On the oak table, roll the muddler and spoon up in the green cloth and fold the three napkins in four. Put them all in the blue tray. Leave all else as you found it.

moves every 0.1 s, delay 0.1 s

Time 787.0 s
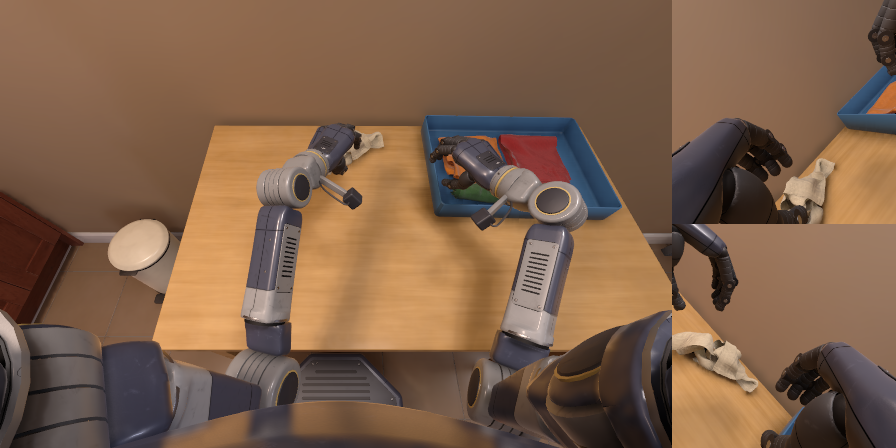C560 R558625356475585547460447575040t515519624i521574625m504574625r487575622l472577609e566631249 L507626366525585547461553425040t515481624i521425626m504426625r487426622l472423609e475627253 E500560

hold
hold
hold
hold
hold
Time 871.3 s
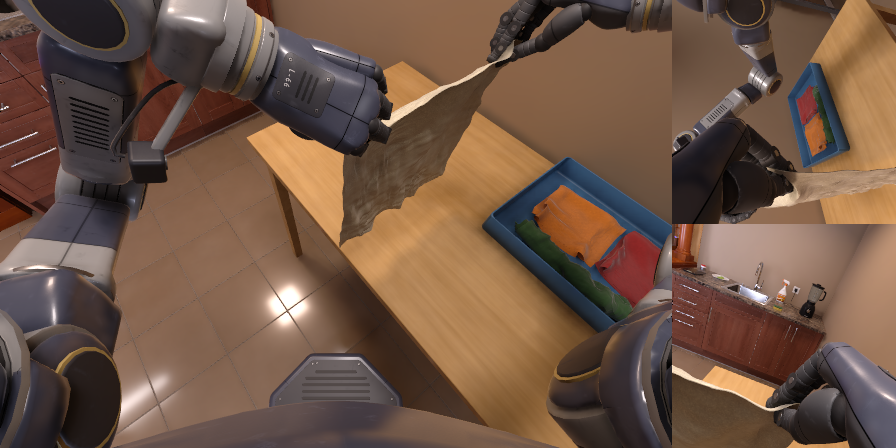C560 R559563356453588511450463578000t511544624i524549625m505553627r488547622l472549609e612585280 L506562314535576555415500553000t513450623i523447627m504450626r487453621l472451610e422581312 E500560

R498501499 L498501499
R498507502 L495506501
R496514506500501500500 L493513505499500500500
R493520509501501500500 L491520509499501500500
R490524511501502499500 L489525512
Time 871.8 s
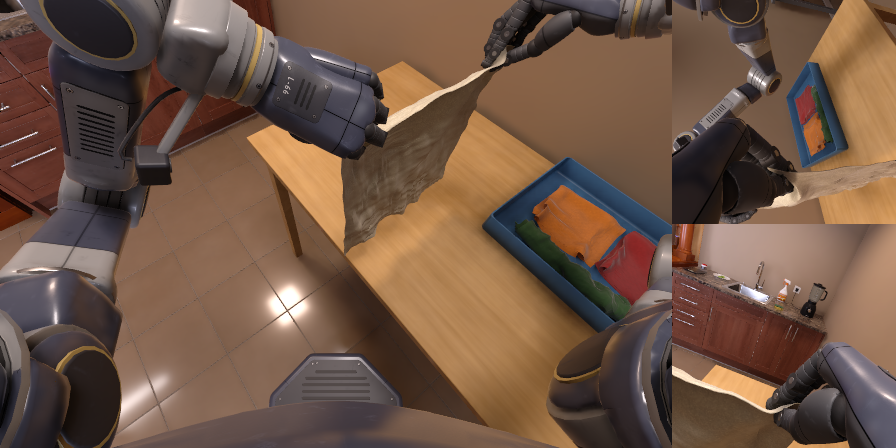C560 R558566357453588512449463578000t511544624i524548625m505553627r488547622l472549609e611587281 L505565315535576555416500554000t513450623i523447627m504450626r487453621l472451610e421585310 E500560

R489527513501502499500 L487527514500501501500
R488529514501502499500 L486528515
R487530514501502499500e491514499 L486529516
R487529515502502499500 L485529517499501500500
R487527515502503499500 L485526517
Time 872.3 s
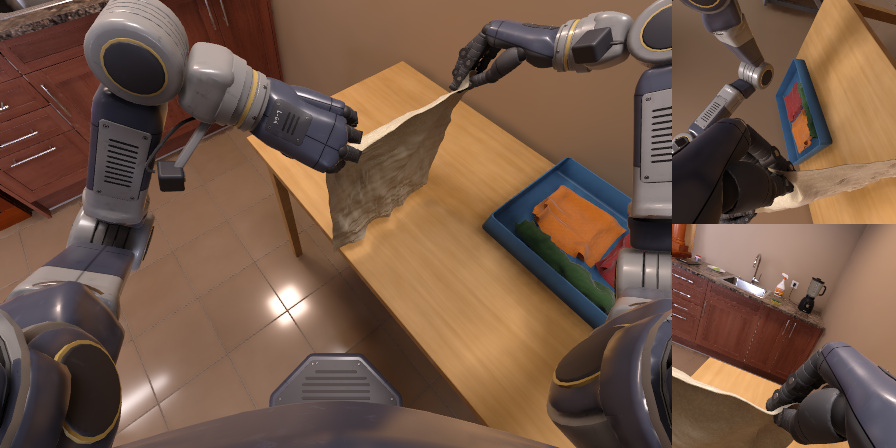C560 R552581364455588514451462578000t511543624i523548625m505553627r488547622l472549609e606595280 L499580323536576554417500556000t513450623i523447627m504450626r487453621l472451610e418600299 E500560

R486524515501503499500 L486524516
R487519514501502499500 L486520515
R488515513502502499500 L486515515500500501500
R488512513502503499500 L487512514
R488509514502504499500 L487510514
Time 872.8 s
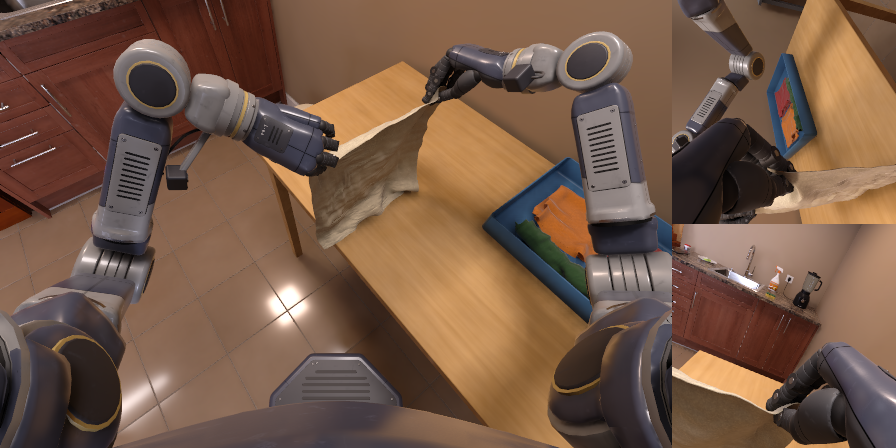C560 R545594373458589518453461579000t511543624i523548625m505553627r488547622l472549609e601601282 L492593333537577553418500557000t513450623i523447627m504450626r487453621l472451610e416608290 E500560

R488508514502504498500 L487509514
R488508513502503498500 L487508513e495500497
R489509512502503499500 L488509513e495500497
R489510512502503499500 L489511513e497501496
R488512512502503498500 L489513513e498503496
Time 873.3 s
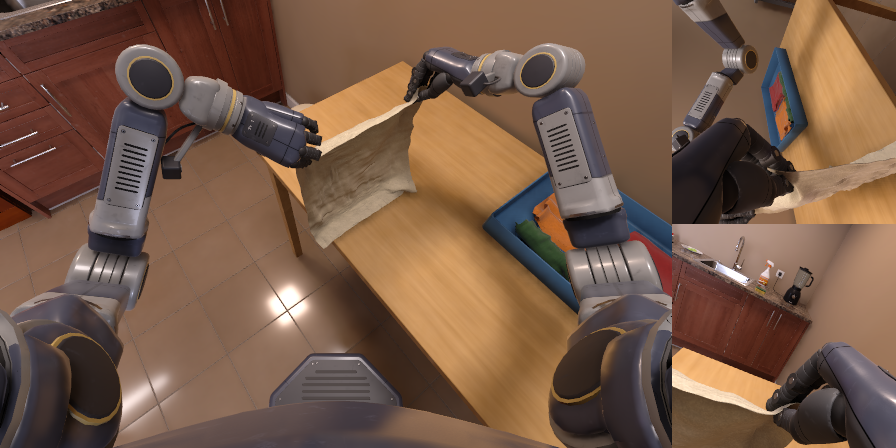C560 R538599381461589524457460581000t511543624i523548625m505553627r488547622l472549609e597602286 L486598341537577553418500557000t513450623i523447626m504450626r487453621l472451610e414609288 E500560

R488514512502503498500e494501506 L488514513
R489514512502502499500 L489513512
R491512511502502499500 L490512510
R493509508502502499500 L492509507
R495505504 L495506504
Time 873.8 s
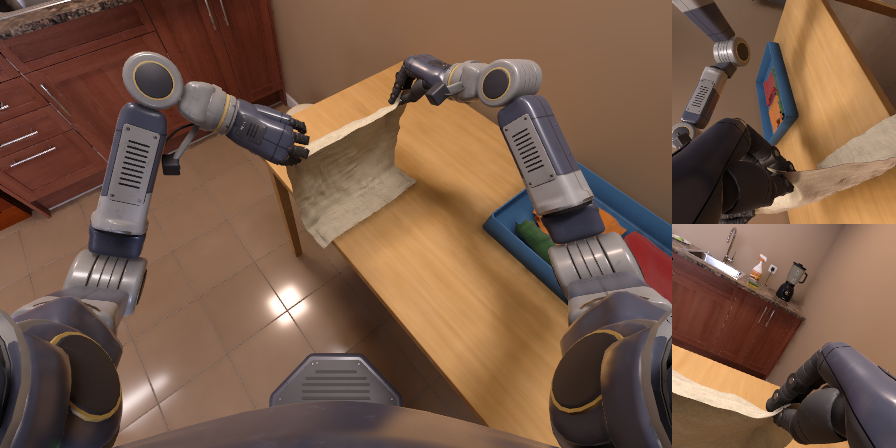C560 R533607389465589528460459582000t511544624i523548625m505553627r488547622l472549609e593603289 L480606348537577553418500557000t513450623i523447626m504450626r487453621l472451610e414610286 E500560

R498502501501501499500 L498502501
hold
L500499499
hold
hold
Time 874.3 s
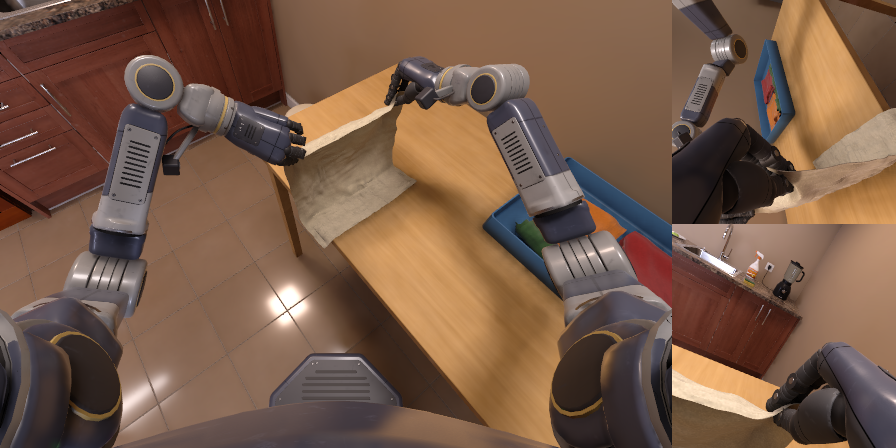C560 R531608390467589530461458582000t511544624i523548625m505553627r488547622l472549609e591603289 L479608350536577553418500557000t513450623i523447626m504450626r487453621l472451610e413610286 E500560

hold
hold
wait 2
R496502503 L496502503
R493506508 L492506508
R490509513500501499500 L489509513501499501500
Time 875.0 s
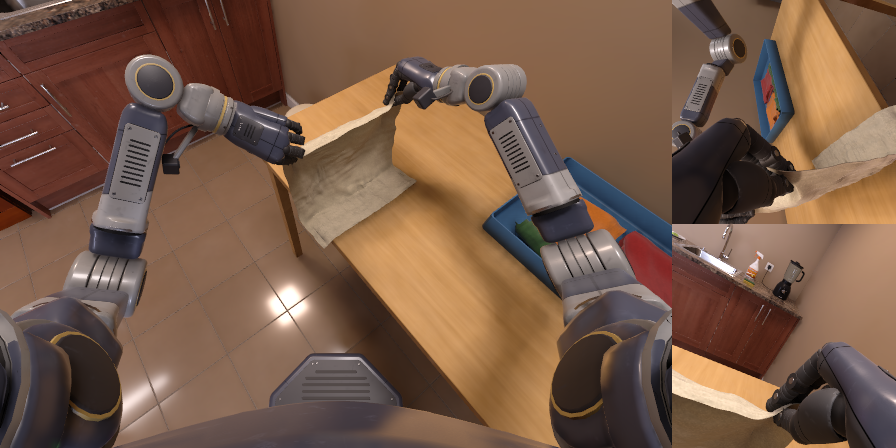C560 R530609392467589530461458582000t511544624i523548625m505553627r488547622l472549609e591603290 L478608352536577553418500557000t513450623i523447626m504450626r487453621l472451610e413610286 E500560

R487511516501502499500 L487511516
R486512517501502499500 L487513517501500501500
R486513517501502499500 L487514517
R487513516501502499500 L487514515501500501500
R488514514501502499500 L488514514501500502500
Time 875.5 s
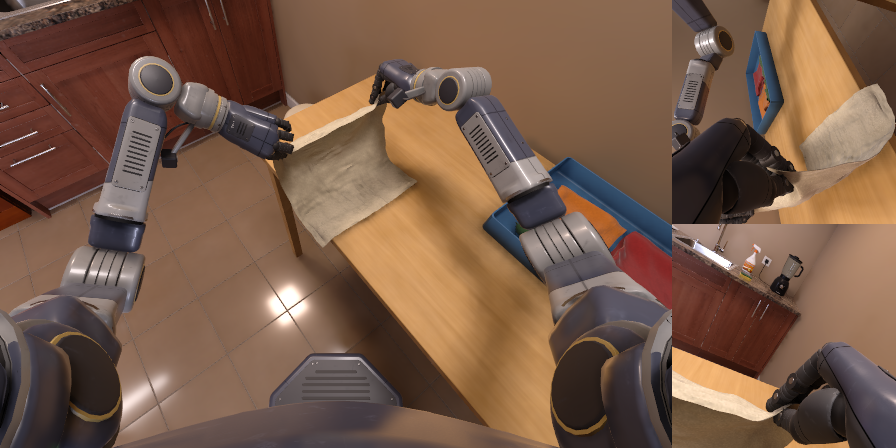C560 R523616401469590532463458583000t511544624i523548625m505553627r488547622l472549609e585602296 L471616361535577554418498557000t513450623i523447626m504450626r487453621l472451610e413609287 E500560

R490514513501502499500 L490515513
R491514512501502498500 L491515512501500501500
R491515511501502498500 L491515512501500501500
R491516511501503499500 L492516511
R493514510501503499500 L493515509501499501500
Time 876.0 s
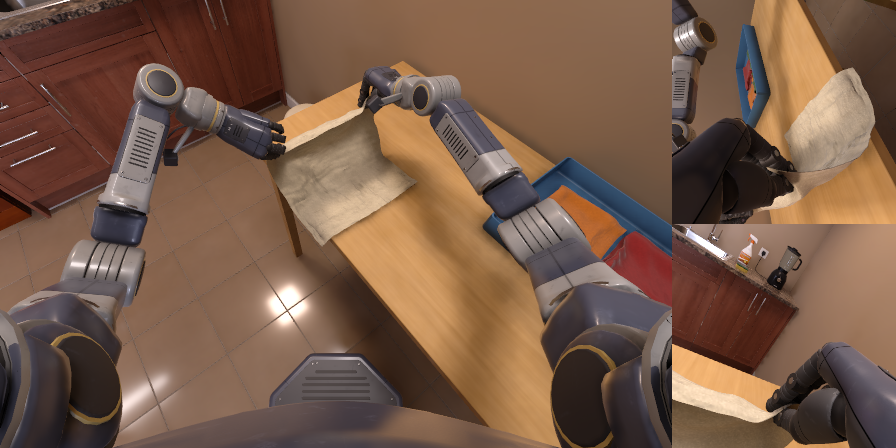C560 R518625409473590534465458584000t511544624i523548625m505553627r488547622l472549609e577600301 L465625369534577555418495557000t513450623i523447626m504450626r487453621l472451610e413607289 E500560

R495512507e491495507 L495512507501499502500
R498509503 L498509503501500502500
R501506499 L501506499502501502500
R504504494501500500500 L505504494
R508503490 L507502490501501502500
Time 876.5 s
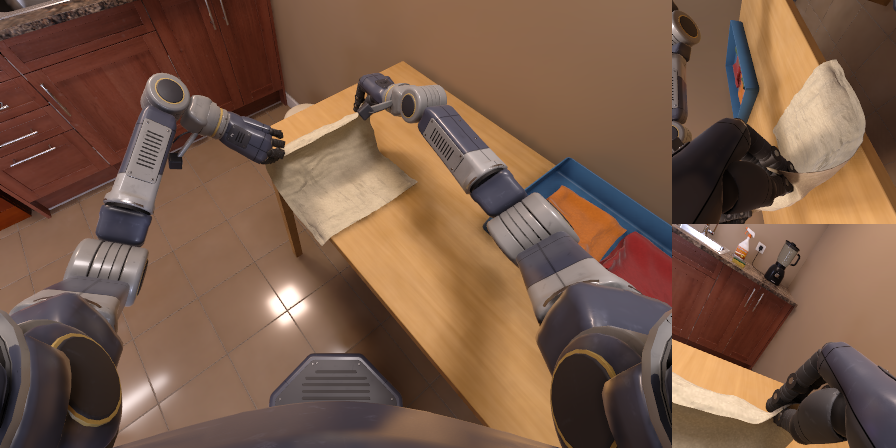C560 R516631412474590535466458584000t511544624i523548625m505553627r488547622l472549609e573600302 L464631372532576556418492557000t513450623i523447626m504450626r487453621l472451610e414608289 E500560

R511501486501499500500 L510502486502501503500e498505493
R513501484501498500500 L512501484502502503500
R514501482501498501500 L513501482502503502500
R515502482501498501500 L514502481502503502500
R514502482501498500500 L514503482502502503500
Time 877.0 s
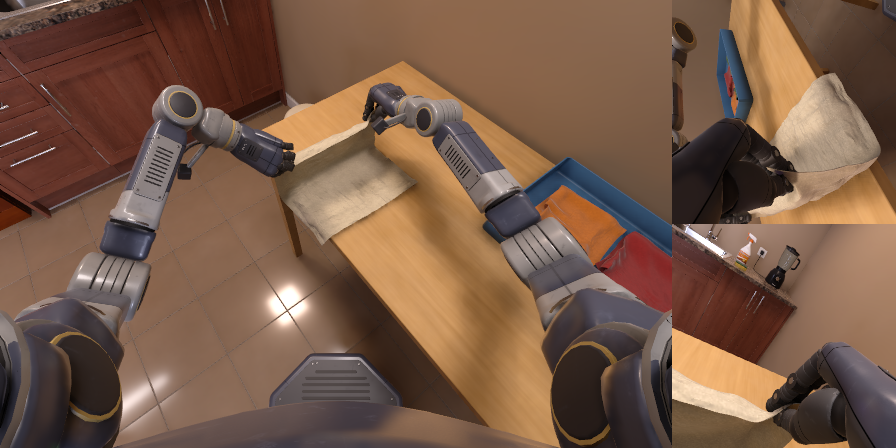C560 R523632404473589536465456583000t511544624i523548625m505553627r488547622l472549609e579605295 L470632364531576558421486560000t513450623i523447626m504450626r487453621l472451610e414611285 E500560

R513503483501498500500 L513503483502502503500
R513504484501497501500 L512504484502502502500
R513506484501497501500 L512506484502502502500
R513507484502497501500 L512507484502503502500
R513509484502497501500e508506484 L512509484502503503500
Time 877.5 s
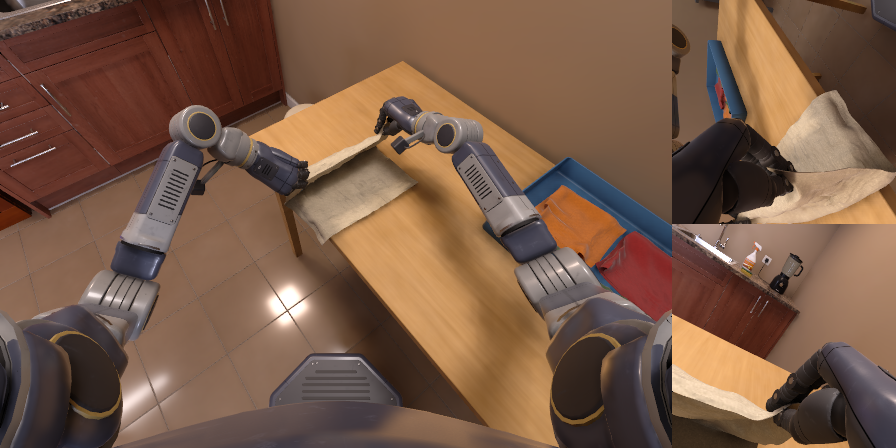C560 R530635396470588537462454580000t511544624i523548625m505553627r488547622l472549609e584611286 L477635355529575560424480562000t513450623i523447626m504449626r487453621l472451610e416616280 E500560

R513510484502497501500 L512510483501502503500
R513510485502497501500 L511510484501502502500
R511511486501497500500 L510511485502502502500
R510512487501497500500 L509512487502502502500
R510513487501497501500 L509513487502503501500
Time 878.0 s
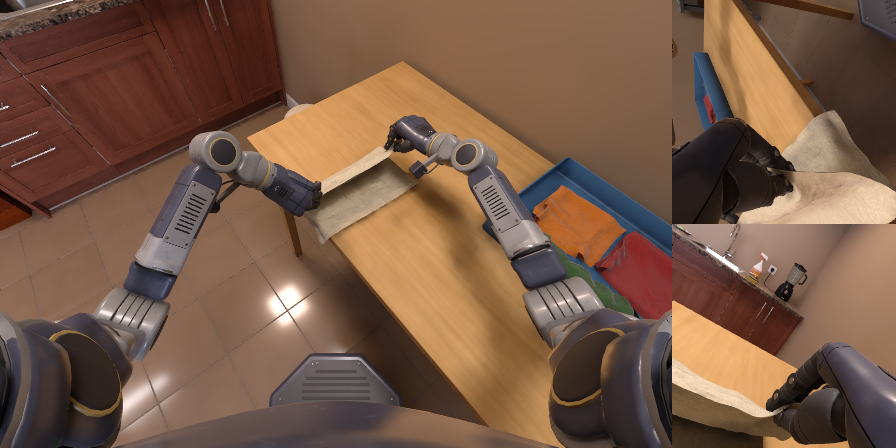C560 R536642388467586538458450576000t511544624i523548625m505553627r488547622l472549609e587616276 L484641348528574561428475565000t513449623i523447626m504449626r487453621l472451610e419621274 E500560

R510514488501497501500 L508514487501503501500
R509516488501497501500 L508516487501502502500
R509518489501497501500 L508517488502502502500
R509517490501497501500 L507516489502502502500
R507515491501497500500 L505515491
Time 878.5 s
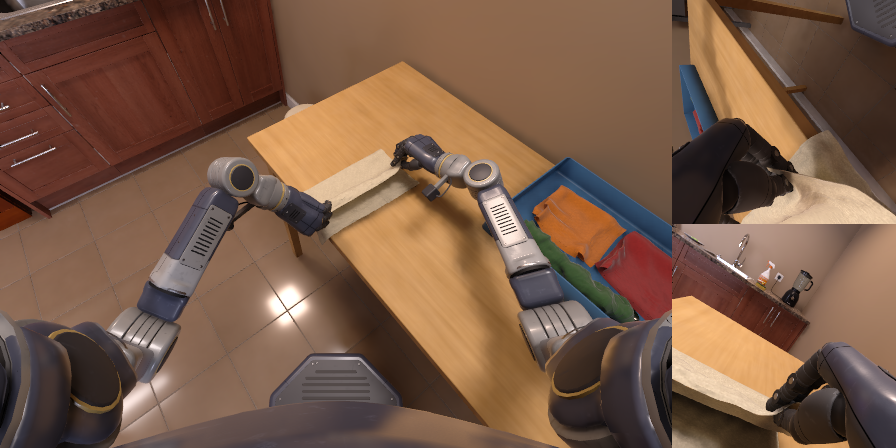C560 R541651382463585538455448573000t511544624i523548625m505553627r488547622l472549609e585620269 L488650342529573562432471567000t513449623i523447626m504449626r487453621l472451610e423625267 E500560

R505511493 L503511493500501501500
R504507495501499500500 L502507494
L501504497501501500500
L500501498
L499499498500500500500
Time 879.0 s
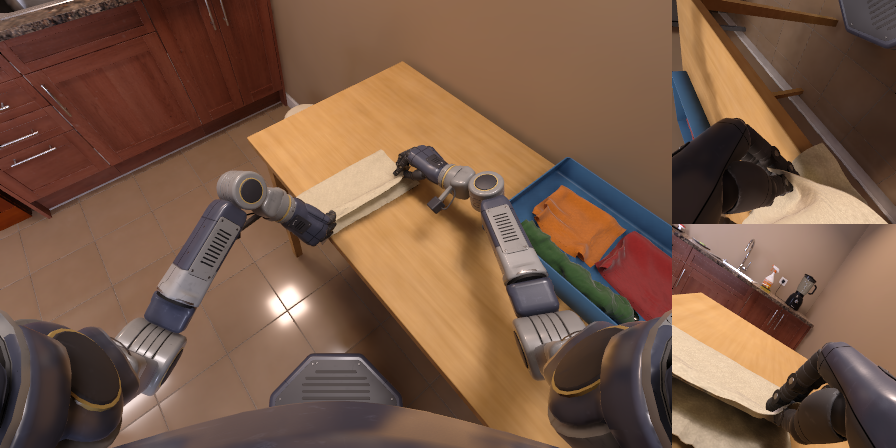C560 R543655379462584538453447570000t511544624i523548625m505553627r488547622l472549609e582623266 L490655339529573562433469568000t513449623i523447626m504449626r487453621l472451610e426627263 E500560

hold
R500500499 L499500499
R502502497 L500502499
R505504495 L500505498500501500500
R507507493501499501500 L501508497500502500500
R508508492 L501510497500502500500
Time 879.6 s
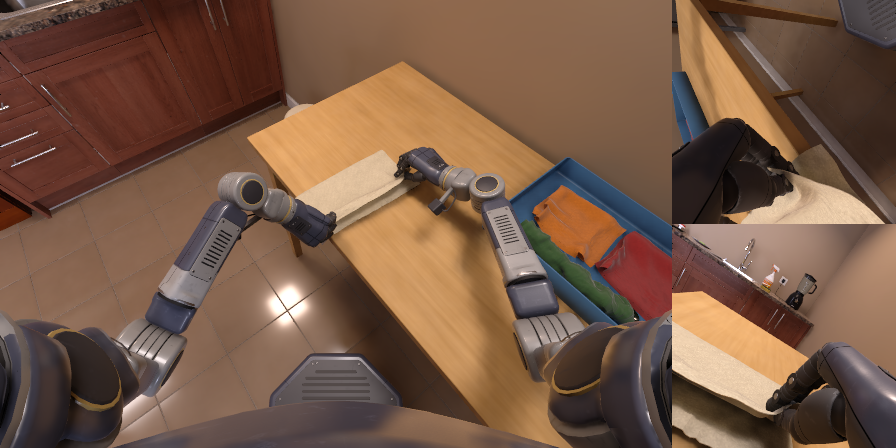C560 R544656378462584538453447571000t511544624i523548625m505553627r488547622l472549609e582623265 L491656339530573562434469568000t513449623i523447626m504449626r487453621l472451610e426627263 E500560

R507507494501499500500 L500509498
R505504496 L499506498500501500500e497499501
R503502497 L499503498
R502500499500500500500
hold
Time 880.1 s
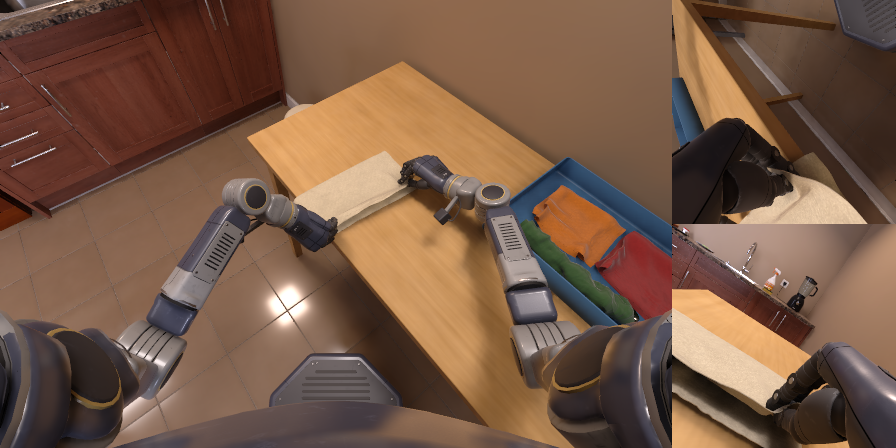C560 R546660376461583539452446569000t511544624i523548625m505553627r488547622l472549609e581624263 L491660338532573561436469570000t513449623i523447626m504449626r487453621l472451610e426627262 E500560

hold
Rt507527487 Lt505476488
Rt506520492i496491496m500492496r500502500l500502500 Lt504484492i497515493m500507496r500497501l500498500
Rt505506498i497500499m499498498r500507500l499505500 Lt503501498i498505497m500500498r500493501l499494500
Rt504495501i499507501m499503499r500508500l501506500 Lt502512501i500497499m500495499r500492500l501493500
Rt505494501i500509501m500503499r500508500l500506500 Lt503514502i500496500r500493500l500493500
Rt506495500i500510500l500505500 Lt504515502i499496499l500495500
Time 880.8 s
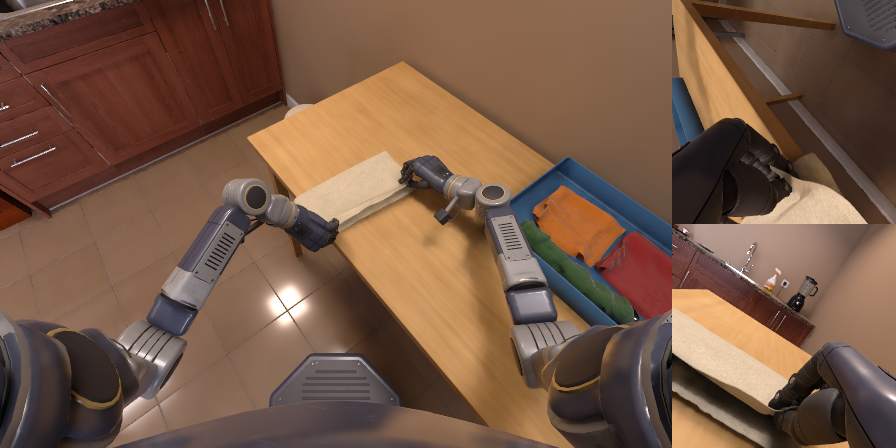C560 R546660376461583539452446569000t510541624i521550625m504554626r488552621l472553609e581624263 L491660338532573561436470570000t512451622i522447625m503447625r487448622l472446610e426627262 E500560

Rt505497499i500511499r500502500 Lt502510501i499498499
Rt501499500i500505499l500502500 Lt501502500i500499499
Rt499499500i500501500m500502500r500502500l500503500 Lt499500500i500498500m500497500r500497500l500498500
Ri500498500 Li500499501
Rt499498500i500500499m500503500r500503500l500504500 L500499499t499502500i500497501m500496500r500496500l500496500
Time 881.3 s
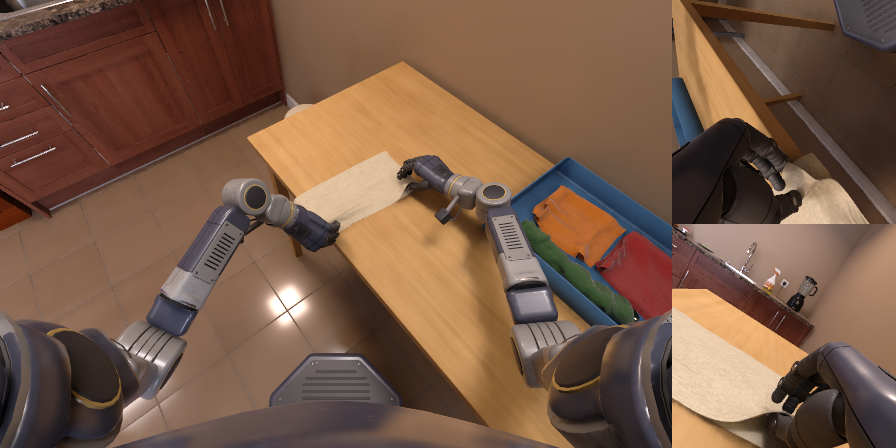C560 R547660376461583539452446569007t516536624i521560626m504557625r488557622l473559609e581624263 L491660338531573561436469570007t516465624i521443625m504444625r487443622l472441610e426627262 E500560

Ri500501500l500502500
Rt500497500i500503500m500503500r500503500l500503500 Lt500503500i500496500m500496500r500496500l500496500
L499499499
Rt500498500r500502500
hold
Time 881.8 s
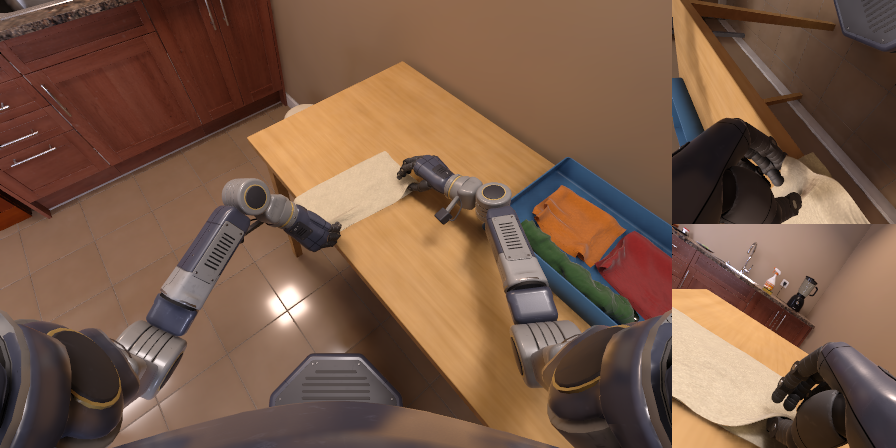C560 R547660376461583539452446569013t515533624i521561625m504561625r488561622l473564609e581624263 L491660338531573561436469570015t515468624i521438625m504438625r487437622l472435610e426627262 E500560

Rt500498500i500502500m500502500r500502500l500502500 L500499499t500503500i500498500m500498500r500498500l500498500
Rt500498500
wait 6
R498498499 L499500500
hold
hold
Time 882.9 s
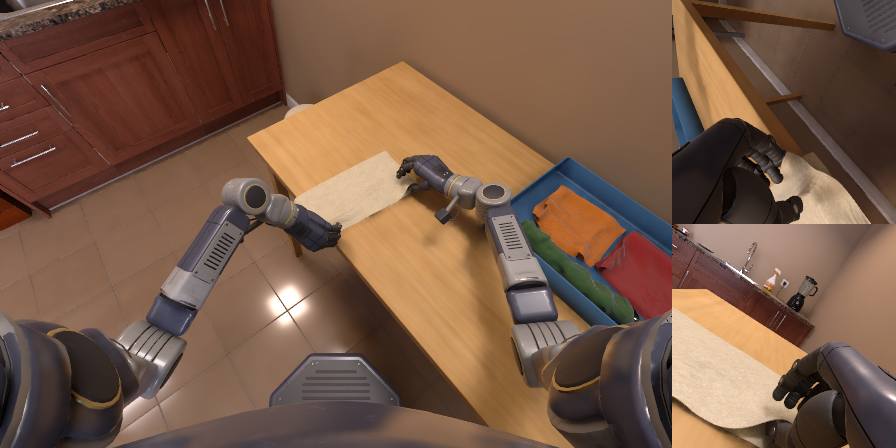C560 R546660376461583539452446569017t515530624i521563625m504563625r488564622l473566609e581624263 L491660338531573561436469570020t515471624i521436625m504436625r487435622l472433610e426627262 E500560

hold
R501500498t500499500i500501500m500501500r500501500l500501500 L501499497l501499500
R503499497 L502499495t500501500i500499500m500499500r500499500
R505499496r500501500 L503498494
R506499495t500499500i500501500m500501500r500501500l500501500e505499498 L504497493499500499500i500498500m500498500r500499500l500499500
R507498494i500501500r500501500 L504497491i500499500r500499500
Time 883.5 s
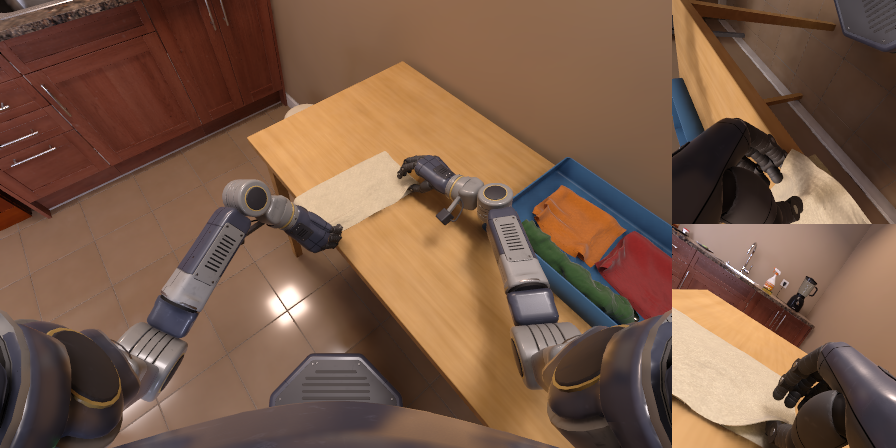C560 R548660375461583539452446569019t515530624i521564625m504564625r488564622l473566609e581624263 L492660337531573561436469570021t514471624i521435625m504435625r487434622l473433610e426627261 E500560

R507497493t500498500i500502500m500502500r500502500l500502500 L505497490498500498500t501502500i500498500m500498500r500498500l500498500
R506497492 L505497490498499498500i500499500
R505496491t500496500i500503500m500503500r500503500l500503500 L504495491497498498500t500503500i500498500m500498500r500497500l500497500
R505492488501501500500 L505492489494495498500t500502500i500498500
R506488486502502500500t501496500i500504500m500504500r500504500l500504500 L507489488492492498500t500503500i500497500m500497500r500497500l500497500
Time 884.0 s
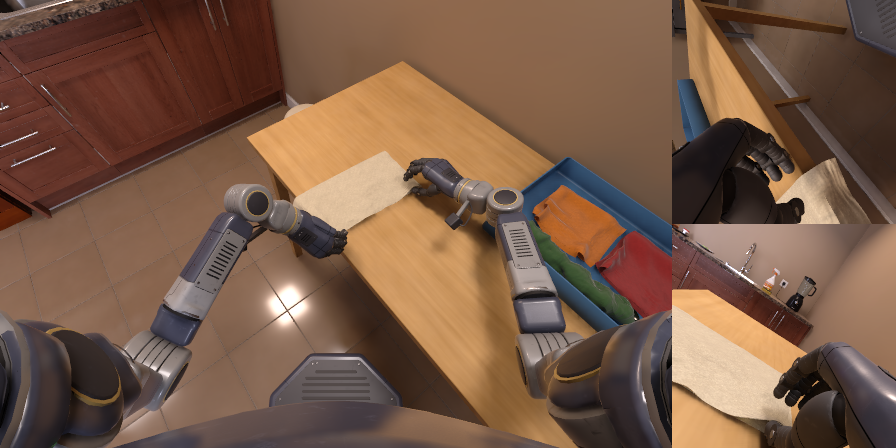C560 R551658372461583539452445569024t514527624i521566625m504566625r488567622l473569609e582625259 L495658333533574558433474570026t515474624i521433625m504433625r487432622l473430610e428629258 E500560

R505486485503502500500 L507487488490490498500
R505486485503503500500t500497500i500504500m500504500r500504500l500504500 L506486489489488497500t500504500i500496500m500496500r500497500l500496500
R504488486503503501500t500497500 L504488491489488497500
R503489486502502501500t500496500i500504500m500504500r500503500l500504500 L503490493490489497500t500504500i500497500m500497500r500497500l500496500
R502491487502502500500r500502500 L502491496491489496500i500498500
